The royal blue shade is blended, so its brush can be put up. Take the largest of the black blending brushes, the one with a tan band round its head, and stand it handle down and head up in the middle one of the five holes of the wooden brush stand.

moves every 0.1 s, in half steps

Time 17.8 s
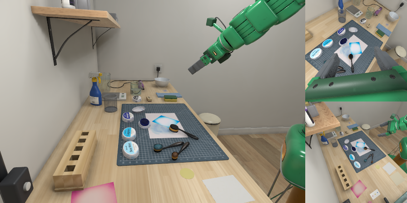C521 R543523421457564564558465574094e621433377

hold
R501504503499508502500
R500512506500518504500
R499522513500530506500
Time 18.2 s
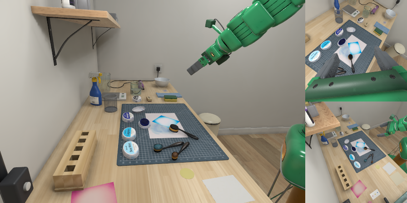C521 R543525422462563568566467568094e618434376

R500532517499542508500
R500538517500550511500
R500538517501554513496
R500544517501556513500
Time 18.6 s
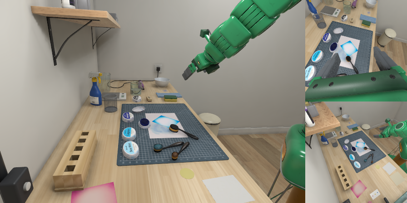C521 R543533426485561578589474538090e601440371

R501544515499556513495
R501542515499554513500
R501542515501554513494
R499542515501554513500
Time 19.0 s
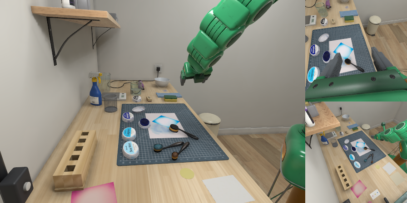C521 R543543429512561578599484498079e582449373

R501544513500556511493
R498544510499554513500e428542543
R500544511499554513493
R500542511499554513500
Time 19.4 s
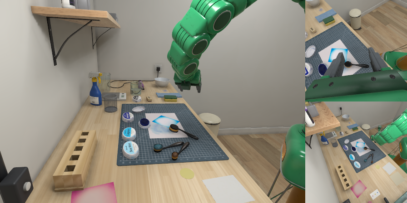C521 R543552432537564567590493457065e566459381

R498544510499554513493
R498544510501554513500
R497544507501554513494
R497546507499554513500
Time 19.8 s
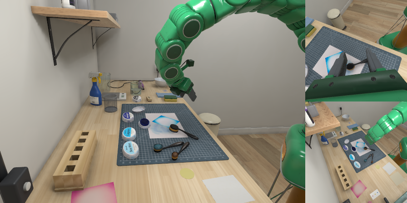C521 R543562433555569547565500424052e555468393

R495544507499554513496
R495546507499554513500
R494546504499556513497
R494544504499554515500
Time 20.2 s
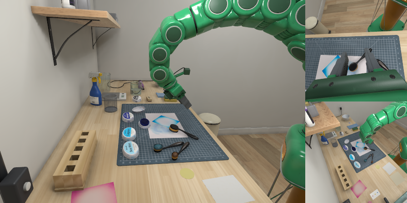C521 R541572435563575521527505404045e549477407

R492546505499554515500
R490546505499554515500
R492546505499554513500
R490544505499556515500e521536562
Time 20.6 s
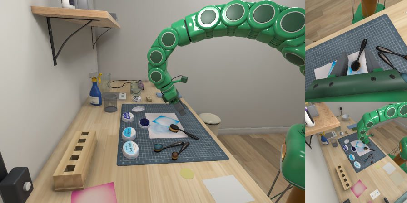C521 R539583436559581495485505401045e549484421

R488544504499556515500
R490544503499552513500
R490540503499546513500
R490534503498536510500
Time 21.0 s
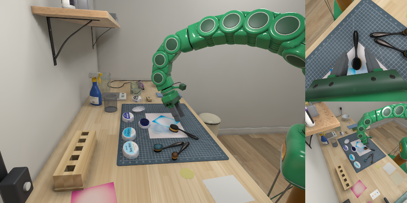C521 R537592437545585474449501414045e555491433

R492530505500522506500
R496520505500510504500
R499508502
hold
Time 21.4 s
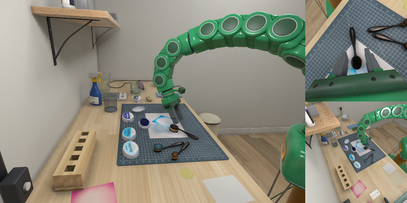C521 R536596437541586471443500418045e557495436

hold
R510508495
R520520493500500500496
R524532492500502500500
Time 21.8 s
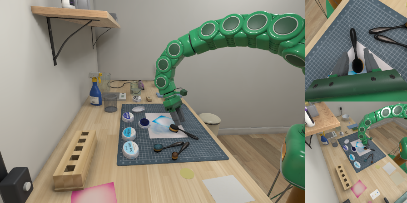C521 R539599436541586471443500418041e558495437

R523540491500502500491
R515540495
R507538498
R503530499
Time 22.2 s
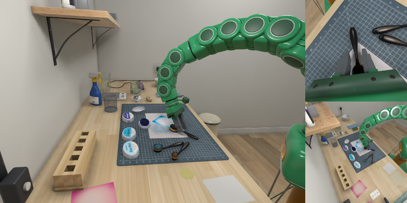C521 R542608435542586471442500418032e559500439

R500520500
R500510500
R500504500500500500497
hold
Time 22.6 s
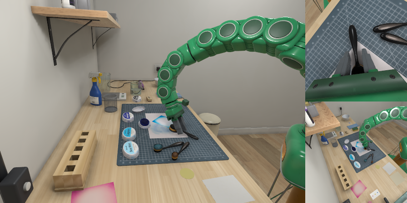C521 R542610435541586471442500418029e558502439

R501500498500500500468
hold
R502498501
hold
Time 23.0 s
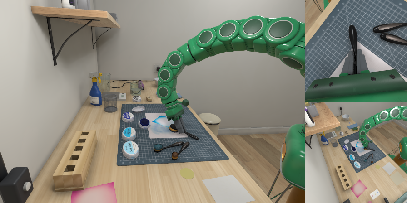C521 R542609435541586471442500418010e558502439

hold
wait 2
R494478498
R488456493501500503500
R473438487502496511500
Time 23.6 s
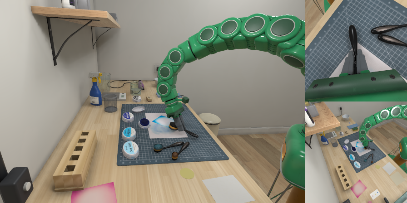C521 R541605435540587471442500418010e559498438

R455428478505492521500e524438481
R439428470507488526500
R431436463506486530500
R424440458507486533500
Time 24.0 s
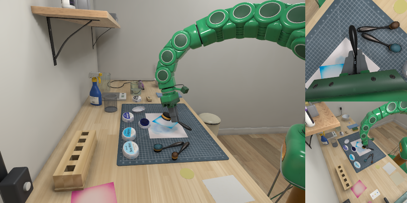C521 R528590428526594478450494413010e563484433

R421446459508488535500
R422452457508488535500
R422456457506486534500
R424462458506486534500
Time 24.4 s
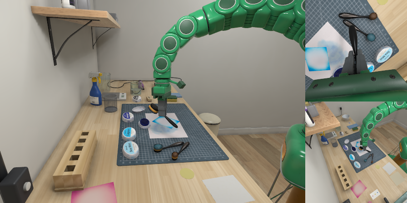C521 R511579419504599486462488408010e565474425

R427466457508488535500
R427468457508488535500
R427470457507486537500
R428474458507486537500
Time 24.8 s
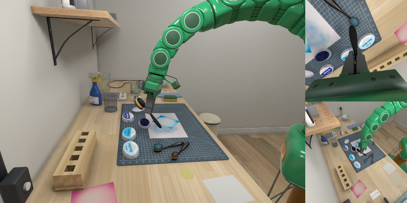C521 R495572409480598491475486404010e565469417

R430474458508486535500
R430478458506486534500
R433482457506486534500
R435486458507486537500
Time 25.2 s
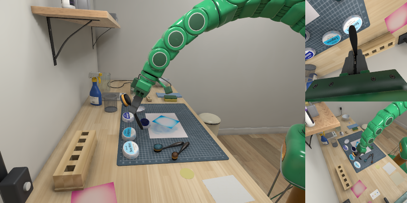C521 R480568400457590493489488401010e564468410

R435490458507486537500
R434490460507486537500
R434494460507486537500
R438500461508486535500
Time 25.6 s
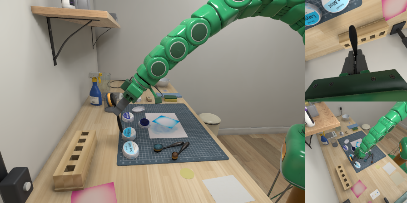C521 R465566390436577493502493400010e560471402

R438506461508486535500
R435514462506486530500
R434520464505490526500
R446518473502494518500
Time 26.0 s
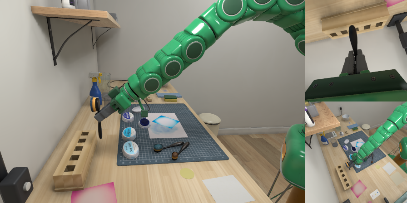C521 R451568382422562490512500401010e552479393

R463522484
R479512494
hold
hold
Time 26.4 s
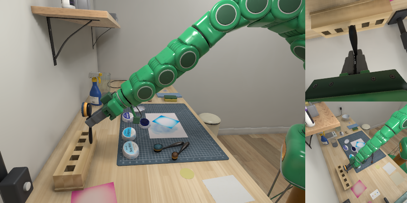C521 R446571379420560489514500401010e549484391

hold
R484500496
R470500495
R467500496499500502500e485524501
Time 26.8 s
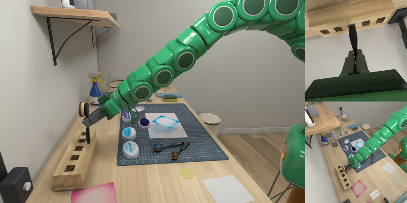C521 R443571379420559488514500401010e547486392

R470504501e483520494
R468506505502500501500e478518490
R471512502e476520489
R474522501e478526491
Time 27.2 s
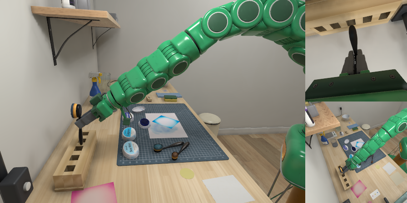C521 R437573379420559489514500401010e543490390

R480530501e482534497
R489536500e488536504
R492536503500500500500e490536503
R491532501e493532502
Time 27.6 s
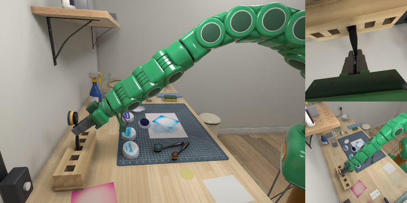C521 R434580378420559488515500401002e540497389

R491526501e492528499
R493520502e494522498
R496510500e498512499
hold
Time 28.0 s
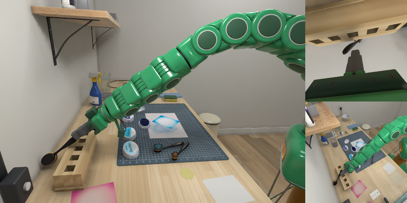C521 R433585379420559488515500401000e538501389

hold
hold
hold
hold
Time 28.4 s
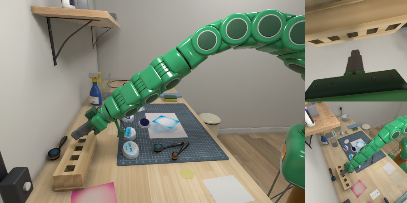C521 R433585378420559488515500401000e538501389

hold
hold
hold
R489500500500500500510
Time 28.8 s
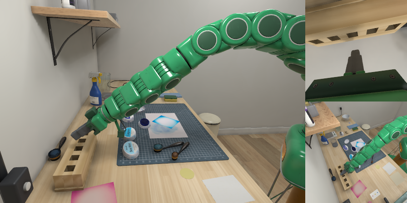C521 R433585378420559488515500401000e538501389

R479502498501500498540
R479506498501500496540
R484508498500500496533
R490510498500500496500
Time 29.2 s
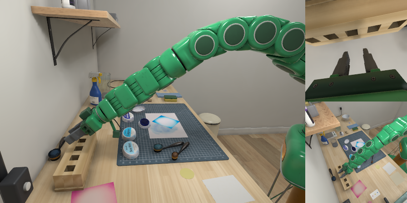C521 R428586378421561489514500401045e534503386

R491506496500498496500
R487504495
R484504496500500496500
R484504496500500496523
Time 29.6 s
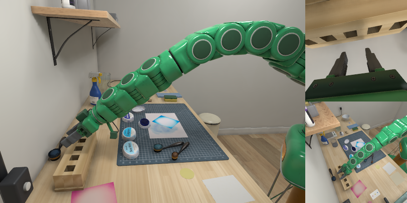C521 R426588377423563488515500401049e533505386

R482512495500500494500
R482520495501500492500
R481518495500500494500
R481518499502502494500
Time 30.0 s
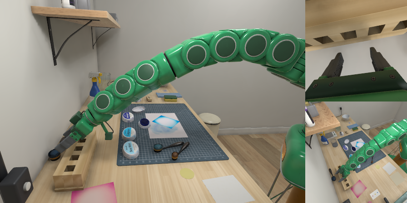C521 R422591376426567488515499401072e529510385

R484526496
R487530499
R494530498500500500500
R501520498
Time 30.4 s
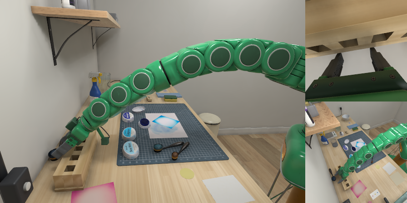C521 R420597376428568489515500401072e527516384

R506508500
R511502504
R517500506
R522502510
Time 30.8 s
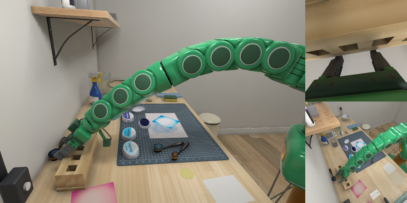C521 R422598376427568489514500401072e527515385

R524502511
R524502509
R524500509
R524502511
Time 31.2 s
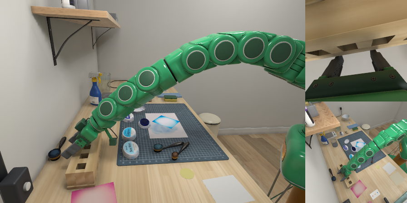C521 R427598378427568490514500401072e530512386

R517500511
R510498506
R504496501
R500490500
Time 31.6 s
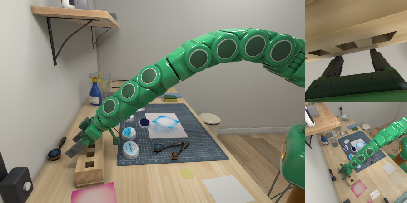C521 R429598380427568489515500401072e531510388

R498478499
R498468499
R501466498
R502468501
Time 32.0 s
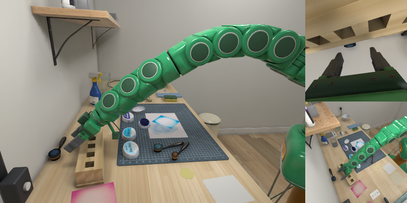C521 R429592380428568489515500401072e532506387

R501480498
R500494500
hold
hold
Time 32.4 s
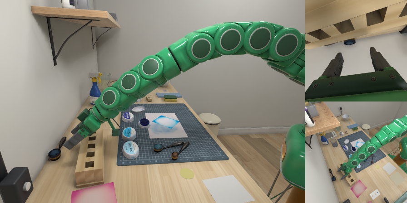C521 R429589379428568489515500401072e533504387

R500486500506494500500
R497474501515488501500
R497472501523478502500
R497480501533468504500
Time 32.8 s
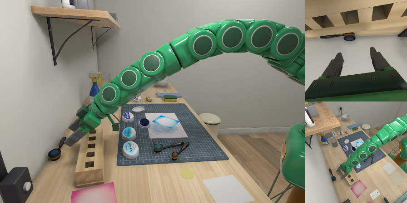C521 R428585380428569489527513405072e533501387

R496484505536462505500
R496484500539460504500
R493486502541460505500
R493488502540460507500
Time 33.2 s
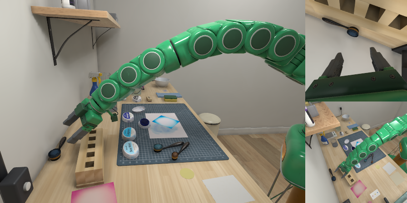C521 R427582380429569489552542425072e534501388

R493492506540460507500
R492496505541460505500
R490498503539460504500
R492498503538460506500
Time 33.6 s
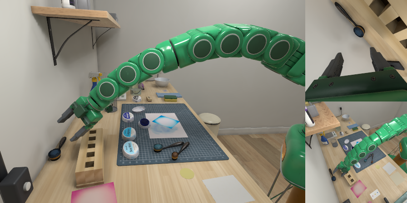C521 R425581381430570489568562461072e533503391

R492502503538458506500
R490504503538460506500e496518516
R490502505538460506500e493510508
R490504503538458506500e490508505
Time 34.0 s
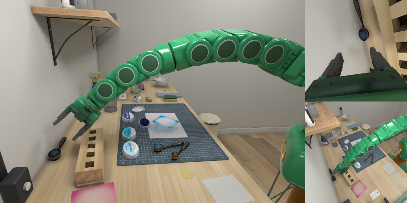C521 R423582382430571488571571504072e533506393

R490504505538458506500e491512507
R490506505538460506500e492512505
R489508502538460506500e489514502
R489510502540460507500e489516502
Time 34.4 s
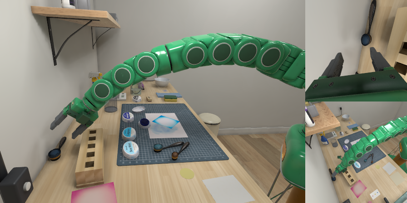C521 R421583382431571488560566545072e530509395

R488510504540460507500e490518505
R487510501538458506500e489518502
R487512501538458506500e489518502
R489514502538458506500e489518500
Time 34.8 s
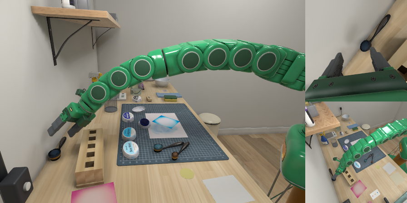C521 R418586383432572487537549579072e528513395

R489514502538460506500e489514496
R487514499538460506500e487512489
R487514499538458506500e487514489
R487516499538458508500e488516487
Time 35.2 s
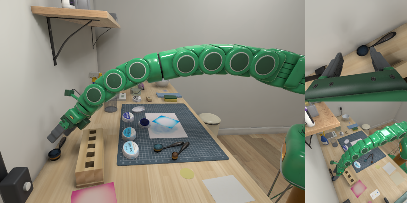C521 R415589383433573486507524597072e525516394

R489514500536462507500e490518486
R489512500532466506500e490520486
R491508501526474506500e494516487
R494508498518482505500e497512490
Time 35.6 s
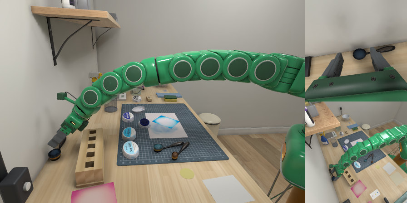C521 R413592383433573487483503599072e523520391

R498504499510490502500
hold
hold
hold
R494512500
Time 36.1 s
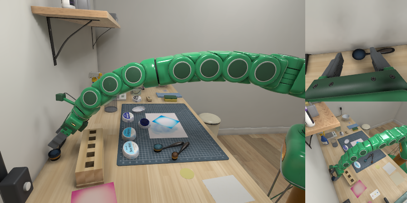C521 R413592383433573487480500598072e522521391

R487528501
R480540501e488564491
R478546500e487578489
R481544499e492576493
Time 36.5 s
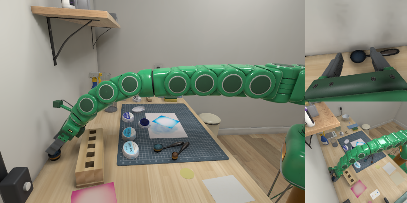C521 R409600383434574487480500598072e520534390

R488542498499500502497e495572496
R488526498
R494522500
R497510501
